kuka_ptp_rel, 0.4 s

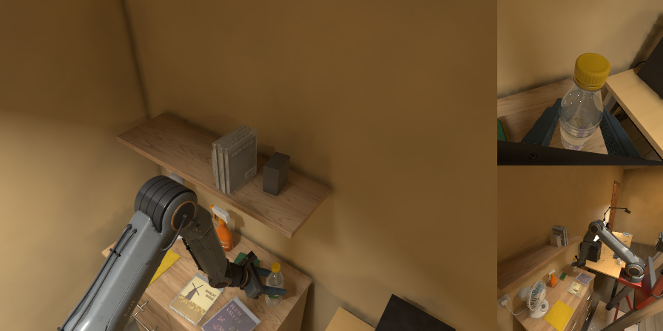R joints -1 46 121 -138 40 -11, 656 -103 104, 65 -42 -64, -54 -84 0, 61. Torso joints 737. Camera 67 -434 1164, 62 49 -61, 62 -79 -1

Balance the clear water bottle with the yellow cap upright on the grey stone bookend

PTP_REL {A1 -1.64, A2 -8.46, A3 4.85, A4 7.30, A5 -2.09, A6 -5.13}
GRIP(51.2)
